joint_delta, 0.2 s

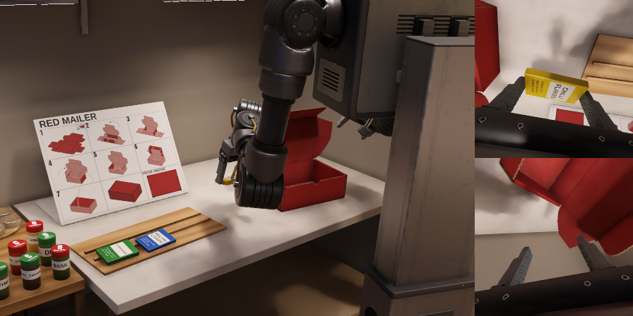R joints 8 10 -42 120 62 -70 7, 515 -160 220, 75 6 -66, 28 87 40, 76. L joints 1 7 -10 112 -12 -98 42, 451 244 120, 26 10 -96, -34 94 0, 89. Torso joints 926. Base. Camera -1029 741 741, 89 -30 -34, -31 -95 5

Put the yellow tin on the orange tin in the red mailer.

R500500500500499501501500 L552495405466496482574489 B500500500
